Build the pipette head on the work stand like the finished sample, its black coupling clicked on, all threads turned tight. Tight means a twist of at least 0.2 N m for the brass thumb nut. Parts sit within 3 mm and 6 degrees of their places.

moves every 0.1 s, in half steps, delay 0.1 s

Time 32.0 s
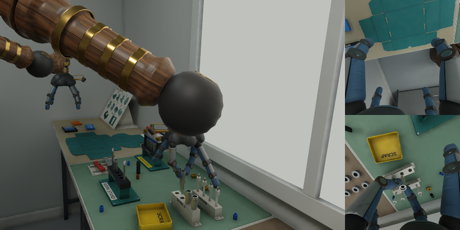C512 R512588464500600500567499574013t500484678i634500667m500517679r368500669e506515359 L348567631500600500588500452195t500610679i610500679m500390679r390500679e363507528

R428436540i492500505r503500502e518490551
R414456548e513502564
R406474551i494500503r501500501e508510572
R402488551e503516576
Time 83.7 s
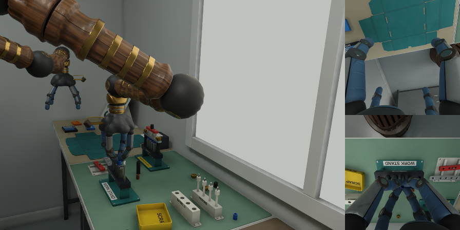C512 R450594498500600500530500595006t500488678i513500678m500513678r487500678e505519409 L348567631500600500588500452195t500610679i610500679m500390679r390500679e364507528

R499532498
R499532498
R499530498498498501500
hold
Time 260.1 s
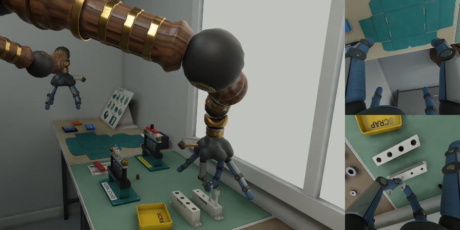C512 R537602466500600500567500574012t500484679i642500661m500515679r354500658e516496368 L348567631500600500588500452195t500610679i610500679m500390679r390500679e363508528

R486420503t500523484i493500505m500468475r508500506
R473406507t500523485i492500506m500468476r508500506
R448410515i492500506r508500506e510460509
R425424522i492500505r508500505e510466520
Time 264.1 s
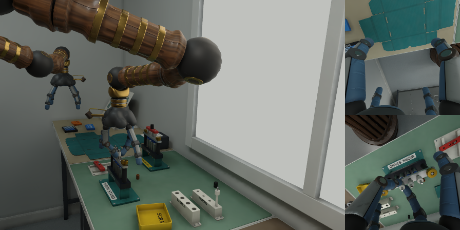C512 R453586492500600500567500574008t500485677i615500677m500513677r385500677e514497410 L348567631500600500588500452195t500610679i610500679m500390679r390500679e364507528

R499506498t500517490m500475484
R499500498t500506497m500491495
Rt500499500m500501500
hold
Rt500498500m500501500
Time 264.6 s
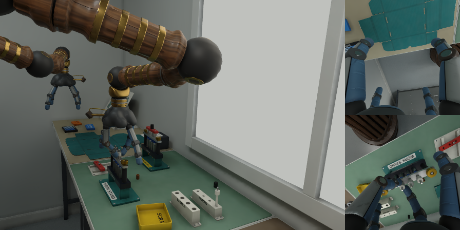C512 R453586492500600500567500574011t500484678i615500677m500515678r385500677e514497410 L348567631500600500588500452195t500610679i610500679m500390679r390500679e363508528

R498496496t500498500m500502500
R498478496t500498499
R503458497m500501499
R525450488t500496500i511500494m500505500r488500494
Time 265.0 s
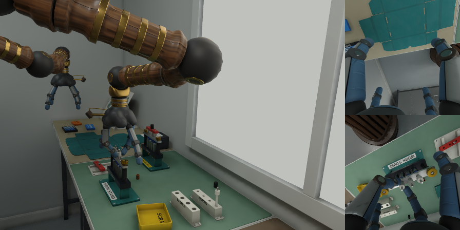C512 R453585492500600500567500574016t500482678i615500677m500517678r385500677e515497409 L348567631500600500588500452195t500610679i610500679m500390679r390500679e364508528

R551454477t500496501i520500489m500506501r480500489
R575466467t500496501i520500488r480500488e518462443
R590478461t500498501i515500490r482500487e516464433
R594488460i512500492m500502501r488500491e511472431
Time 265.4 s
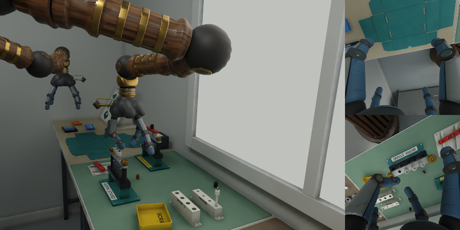C512 R463575488500600501567500574025t500478678i632500668m500522678r368500668e518490400 L348567631500600500588500452195t500610679i610500679m500390679r390500679e364508528

R594494460i508500494r492500494
R594498460i507500495r495500497
R593502462r497500498
R592504460e499482451
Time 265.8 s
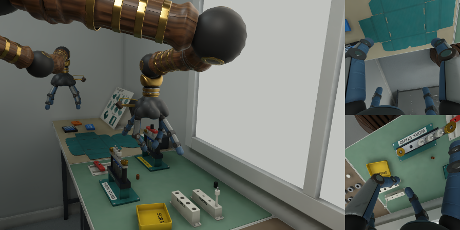C512 R485574480499600501567500574027t500477679i643500660m500523679r356500659e520485382 L348567631500600500588500452195t500610679i610500679m500390679r390500679e364507528

R592504460
R592506460
R592510460
R592514460e496496474
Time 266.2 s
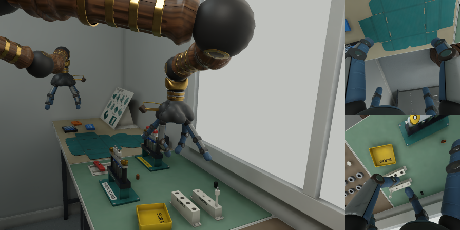C512 R506576471499600500567500574027t500477679i646500658m500523679r354500658e520482369 L348567631500600500588500452195t500610679i610500679m500390679r390500679e363508528

R590520461e496498480
R588526462e496506484
R583536464e495512489
R575548467e496524500
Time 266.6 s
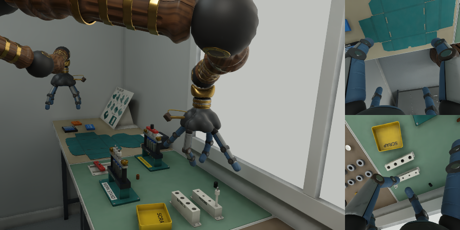C512 R527580463499600500567500574027t500477679i646500658m500523679r354500658e518482362 L348567631500600500588500452195t500610679i610500679m500390679r390500679e363508528

R562558473
R538558482
R516548491
R502526499
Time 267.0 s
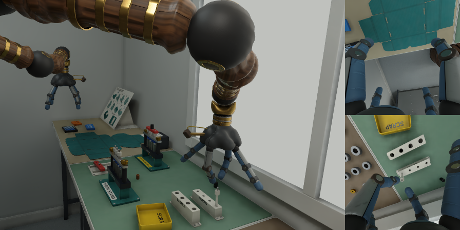C512 R541593457499600500567501574027t500477679i646500658m500523679r354500658e517488361 L348567631500600500588500452195t500610679i610500679m500390679r390500679e363508528

R496508500
hold
R497498499499500498500
hold
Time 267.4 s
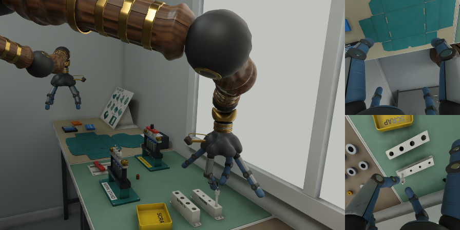C512 R542597457500600500567500574027t500477679i646500658m500523679r354500658e516490361 L348567631500600500588500452195t500610679i610500679m500390679r390500679e363508528

hold
R496510500
R496522500t500503500m500497500
R496528500t500505500m500495500e500514515
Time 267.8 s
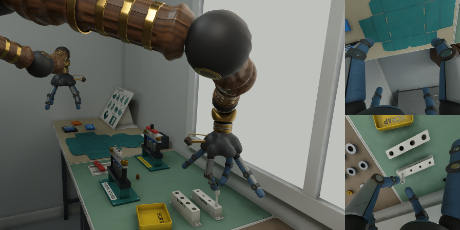C512 R542598457500600500567500574027t500477679i646500658m500523679r354500658e516492362 L348567631500600500588500452195t500610679i610500679m500390679r390500679e363508528

R497526499m500495500
R497514499t500505500m500494500
Rt500505500m500494500
Rt500505500m500494500
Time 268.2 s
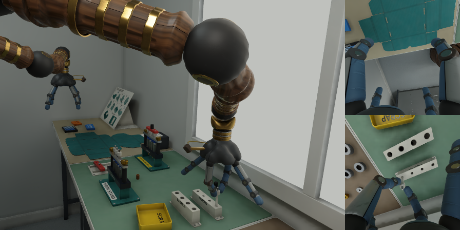C512 R542603457500600500567500574017t500482679i646500658m500519679r354500658e516494363 L348567631500600500588500452195t500610679i610500679m500390679r390500679e363508528

Rt500501500m500498499
R497498499t500509494i498500501m500486491r502500502
R497496499t500518488i495500504m500473481r505500505
R497476499t500524483i492500506m500465474r509500508
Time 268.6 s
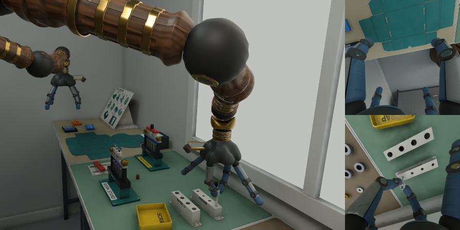C512 R542603457500600500567500574012t500484679i645500658m500515679r354500658e516493363 L348567631500600500588500452195t500610679i610500679m500390679r390500679e363508528

R496450500i492500506m500467475r509500507
R488424503t500522485i492500506r508500506
R475410508i492500506r508500506e511452500
R450416516i492500505m500467476r508500505e511452506
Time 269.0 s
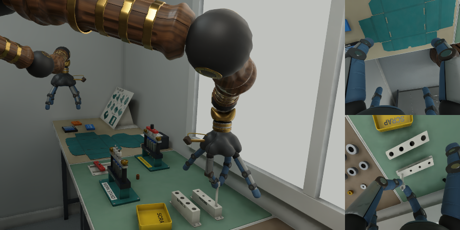C512 R541594457500600500567500574009t500486677i636500665m500514678r364500666e517489361 L348567631500600500588500452195t500610679i610500679m500390679r390500679e363508528

R428432525i492500505r508500505
R413450529i492500505
R407460531i492500505r506500504e508492529
R403468533i491500505r506500503e509494537
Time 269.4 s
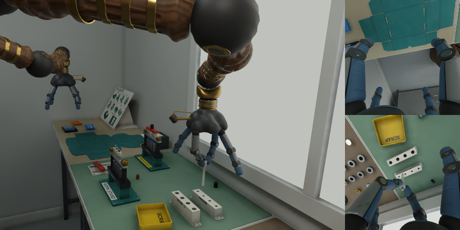C512 R527578462501600500567499574009t500486678i627500671m500514678r373500672e518481361 L348567631500600500588500452195t500610679i610500679m500390679r390500679e363507528

R403468533e509494544
R403468533i495500502r502500501e509496548
R403468533i496500502r503500501e508498553
R402470531e507500555
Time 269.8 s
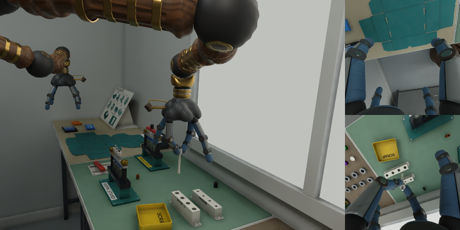C512 R507572469501600500567499574009t500486678i618500676m500514678r379500675e520479368 L348567631500600500588500452195t500610679i610500679m500390679r390500679e363507528

R402470531e506502562
R403472533r503500501e506504567
R401474534e503506572
R401476534e500506580
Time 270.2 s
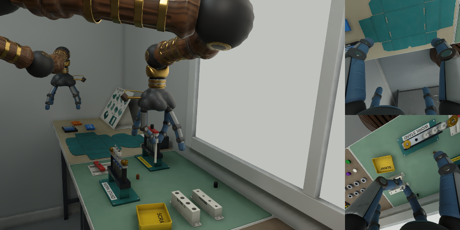C512 R486565476501600500567499574009t500486677i616500677m500514678r382500676e521478380 L348567631500600500588500452195t500610679i610500679m500390679r390500679e364508528

R401482534e497510583
R404494530e493514585
R413506529
R438520519
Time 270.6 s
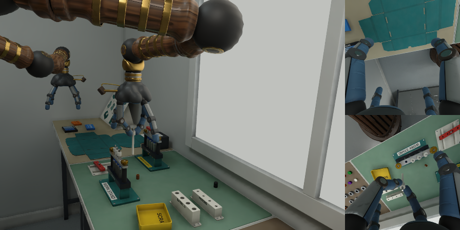C512 R465562484501600500567500574009t500486677i616500677m500514678r384500677e521480397 L348567631500600500588500452195t500610679i610500679m500390679r390500679e364508528

R467528509
R487520501
R497508497
hold
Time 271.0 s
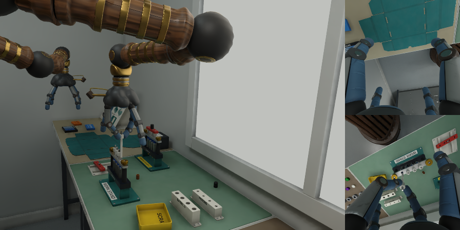C512 R456567487501600500567500574009t500486677i616500677m500514678r384500677e519485405 L348567631500600500588500452195t500610679i610500679m500390679r390500679e364508528

hold
hold
R497508499
R499518498500502500500
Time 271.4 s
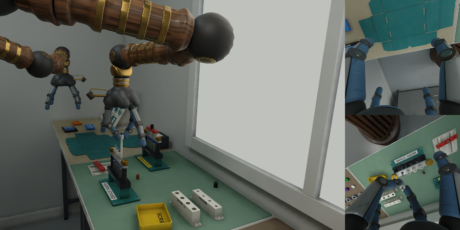C512 R456567486500600500567500574009t500486677i616500677m500514678r384500677e519485404 L348567631500600500588500452195t500610679i610500679m500390679r390500679e364508528

R499524498
R499526498
R497528499e496512506
R497530499e496512506
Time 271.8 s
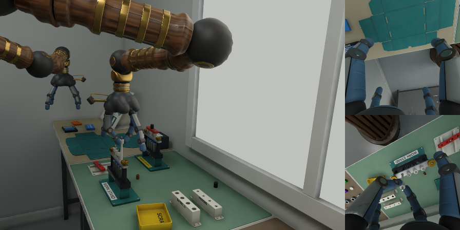C512 R456573486500600500568500574009t500486677i616500677m500514678r384500677e518488404 L348567631500600500588500452195t500610679i610500679m500390679r390500679e364508528

R497532497
R497532497
R497532499
R497538499
